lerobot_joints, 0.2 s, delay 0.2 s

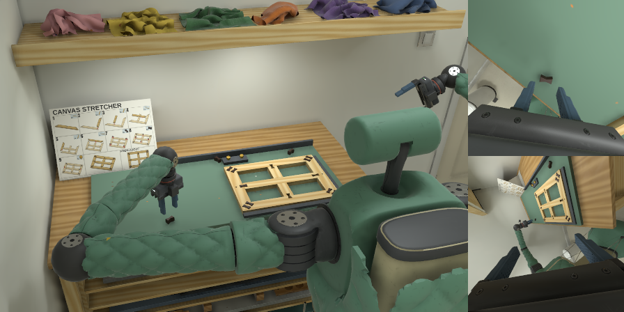R joints 82 83 -66 109 -34 75 -147, 631 -419 361, 3 86 -50, -10 -50 -86, 110. L joints 80 85 -83 122 87 -88 69, 581 504 93, 0 0 -100, 53 -85 0, 44. Torso joints 584. Base. Camera -743 615 1168, 81 -22 -55, -25 -97 0
{"right_j1.pos": 82.0, "right_j2.pos": 83.3, "right_j3.pos": -66.2, "right_j4.pos": 108.9, "right_j5.pos": -33.7, "right_j6.pos": 74.8, "right_j7.pos": -147.1, "right_grip.pos": 100, "left_j1.pos": 80.2, "left_j2.pos": 84.8, "left_j3.pos": -83.1, "left_j4.pos": 122.3, "left_j5.pos": 87.3, "left_j6.pos": -87.8, "left_j7.pos": 69.2, "left_grip.pos": 40, "t1.pos": 583.6, "forward.pos": 0.0, "left.pos": 0.0, "turn_left.pos": 0.0}

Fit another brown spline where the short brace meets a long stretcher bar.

{"right_j1.pos": 82.0, "right_j2.pos": 83.2, "right_j3.pos": -66.2, "right_j4.pos": 108.9, "right_j5.pos": -33.7, "right_j6.pos": 74.8, "right_j7.pos": -147.1, "right_grip.pos": 100, "left_j1.pos": 78.1, "left_j2.pos": 84.5, "left_j3.pos": -84.1, "left_j4.pos": 121.9, "left_j5.pos": 85.5, "left_j6.pos": -85.3, "left_j7.pos": 69.2, "left_grip.pos": 40, "t1.pos": 583.6, "forward.pos": 0.0, "left.pos": 0.0, "turn_left.pos": 0.0}
